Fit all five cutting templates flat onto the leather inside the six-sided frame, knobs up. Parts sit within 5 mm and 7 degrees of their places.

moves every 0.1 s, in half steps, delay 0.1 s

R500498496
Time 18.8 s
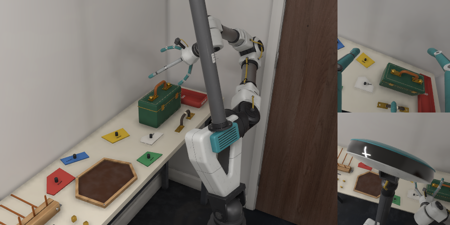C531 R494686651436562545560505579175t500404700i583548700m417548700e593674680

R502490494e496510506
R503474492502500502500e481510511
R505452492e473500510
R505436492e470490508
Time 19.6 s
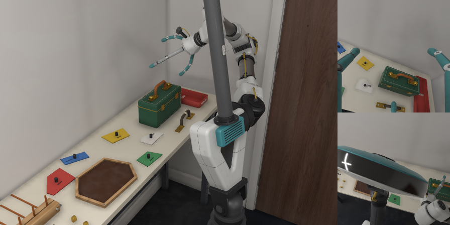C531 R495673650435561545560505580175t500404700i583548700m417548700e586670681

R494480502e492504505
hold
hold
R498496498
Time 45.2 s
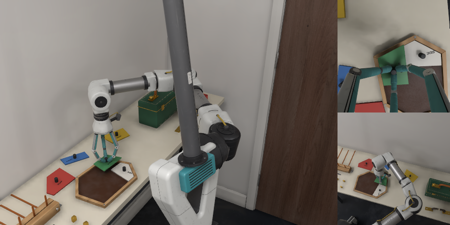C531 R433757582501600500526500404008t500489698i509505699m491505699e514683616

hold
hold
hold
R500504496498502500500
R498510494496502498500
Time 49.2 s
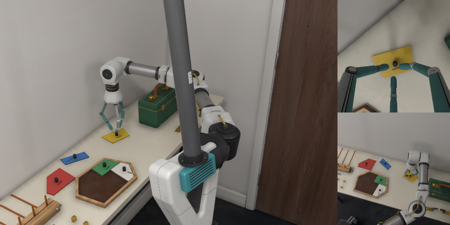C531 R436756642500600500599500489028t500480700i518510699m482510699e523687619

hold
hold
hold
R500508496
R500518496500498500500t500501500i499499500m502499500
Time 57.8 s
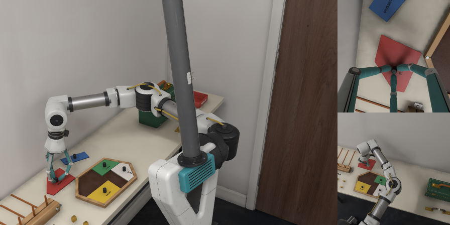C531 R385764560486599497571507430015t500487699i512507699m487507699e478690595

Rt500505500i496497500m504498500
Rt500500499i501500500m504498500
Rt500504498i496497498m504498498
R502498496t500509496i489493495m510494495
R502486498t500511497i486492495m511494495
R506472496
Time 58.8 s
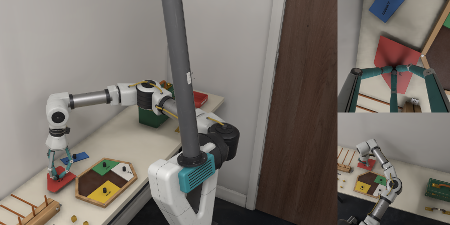C531 R386760559486599497571507430009t500490699i510506700m490506699e480687597

R615480482t500512496i483490493m515490494
R617492482500506498500i482490492m516490493
R605500483
R589508484500504498500
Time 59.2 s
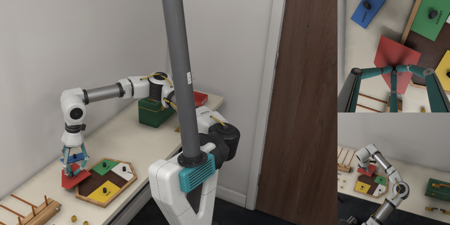C531 R404755557485599497568508428008t500491699i510506699m491505699e491683605

R567516487i482489492
R545520489500502498500
R526516492
hold
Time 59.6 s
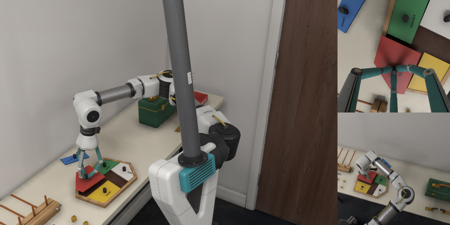C531 R417757555486599497567508426008t500491699i510506699m491505699e499683610

hold
hold
hold
hold
R500502496504500498500
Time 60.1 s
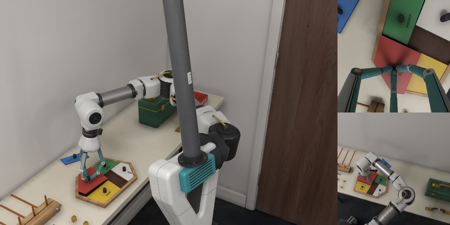C531 R418758555486599497567507426008t500491699i510506699m491505699e499684610

R498506496506500494500
R498512496507500491500
R498514496508500493500
R498516498506500496500
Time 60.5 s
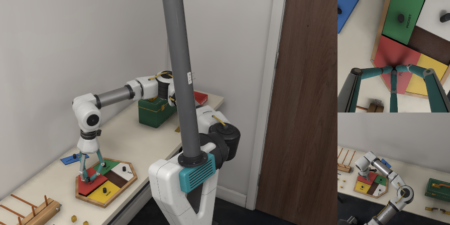C531 R418760555489599500567507426008t500491699i510506699m491505699e497684609

R500514498
R498510496
R498506496500502500500
hold
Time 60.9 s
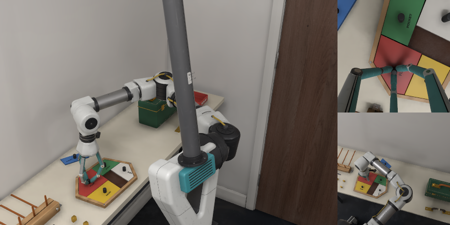C531 R418762555491600502567508426008t500490699i510506699m491505699e495684608

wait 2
R500502498t500506498i491494496m508496497
Rt500499500i500500501m500500501
Ri501501500m499500500
Rt500499500i501501500m499501500
R500502498t500498500i502501500m498501500
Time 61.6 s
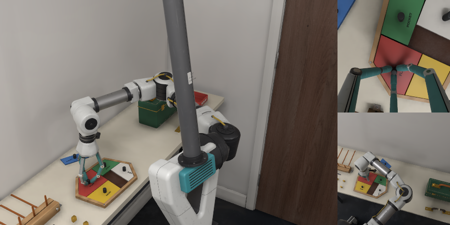C531 R418763555491600502567507426012t500489699i511507700m489506699e495684608

R500498496t500497500m498501500
R500486498t500492500i507504500m494504500
R496472502500502500500i509505500m495503500
R487456521500508502500i506503500
R477450544500514502500t500498500i501501500m498501500
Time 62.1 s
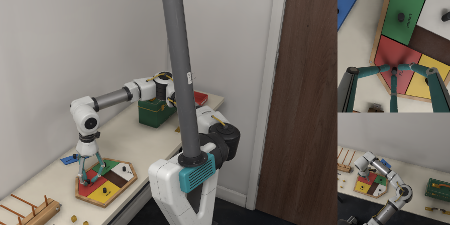C531 R418761555491600502567507426025t500481699i517510699m484509699e495684608

R463458575498524504500i499499500
R453474598498530504500
R446488612498534504500i499499500
R442494616498536504500e502504502
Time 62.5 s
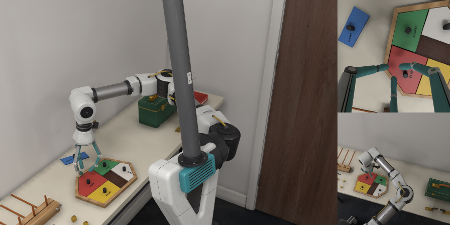C531 R413755566489599502558508419029t500480699i518510699m482510699e497682609

R442496616498536504500
R444496614498536504500
R451500602498532504500
R456504587500526504500
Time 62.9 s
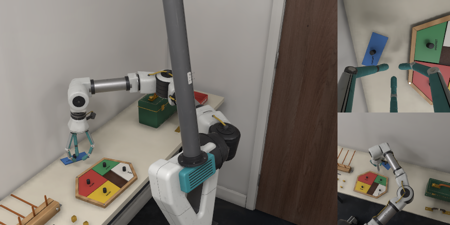C531 R403754585488599502540507409028t500480699i518510699m482510699e497682609

R466510565500520504500
R477516544500514504500
R488514523
R495508510
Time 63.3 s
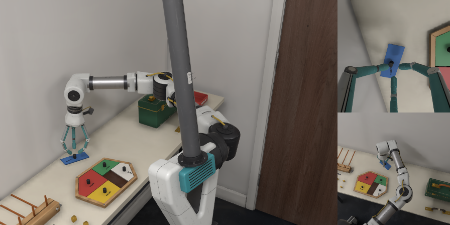C531 R397756598487599503528506404028t500479699i518510699m482510699e495685608

R498500502502502500500
R500498498
hold
hold
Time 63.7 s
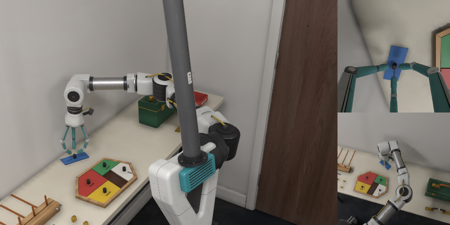C531 R396757599487599503526507404028t500480699i518510699m482510699e495685608

R498508498
R496518498t500502500i499500500m501499500
R496528498t500503499i495498499m504497499
R498530498t500501500i498499500m501499500
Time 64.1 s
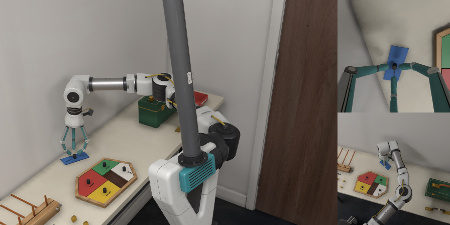C531 R396759599487599504526507404028t500480699i518510699m482510699e494686607

R500528496t500504500i496498500m504498500
R500522496t500503501i497498501
R502514498m504498500
Rt500504500i496498500m504498500
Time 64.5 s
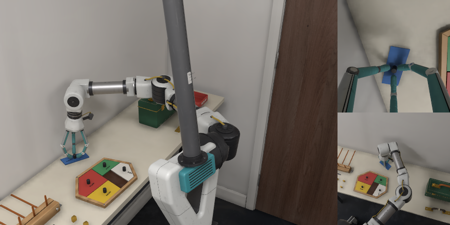C531 R395764599487599504526507404019t500484699i513508699m486508699e494688607

R502500498t500505500i495497500
Rt500505500m504498500
Rt500499500i500499500m499500500
R500496498t500505498i493496497m506496498
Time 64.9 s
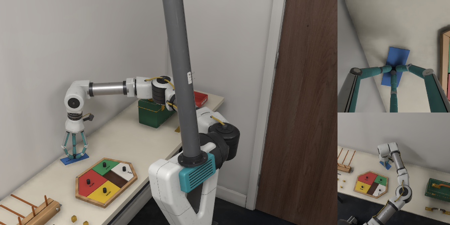C531 R396764599487599504526507404011t500488700i510506700m489506699e494689608

R500484496t500510496i487492494m512493495
R504468496500496500500t500515495i482490492m518490493
R515448485500482500500
R532440474500464500500t500509497i489493495m511494495
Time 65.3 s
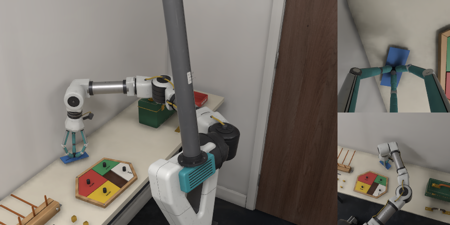C531 R396763599487599504526507404009t500489699i509506699m490506699e494688607

R551450458500442500500t500508497i489492495
R567468449500428500500m511493495
R576486443500418500500
R578494440500414500500
